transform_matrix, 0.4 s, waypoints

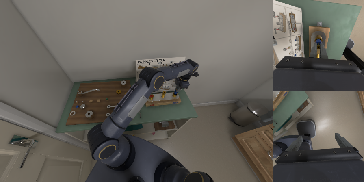R 331 -351 1286, 0 0 -100, 0 -100 0, 110. L 610 -54 994, 0 1 -100, -85 -53 -1, 9. Base. Head 25 52. Camera 41 31 1584, 56 27 -78, 43 -90 0
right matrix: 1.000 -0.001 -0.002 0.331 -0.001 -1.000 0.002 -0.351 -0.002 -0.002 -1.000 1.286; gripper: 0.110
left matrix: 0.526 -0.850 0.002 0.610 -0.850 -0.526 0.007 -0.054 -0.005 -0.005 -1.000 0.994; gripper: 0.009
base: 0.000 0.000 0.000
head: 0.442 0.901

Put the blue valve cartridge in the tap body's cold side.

right matrix: 1.000 -0.001 -0.001 0.331 -0.001 -1.000 0.001 -0.351 -0.001 -0.001 -1.000 1.286
left matrix: 0.526 -0.851 -0.003 0.610 -0.851 -0.526 -0.004 -0.055 0.001 0.005 -1.000 0.986; gripper: 0.000
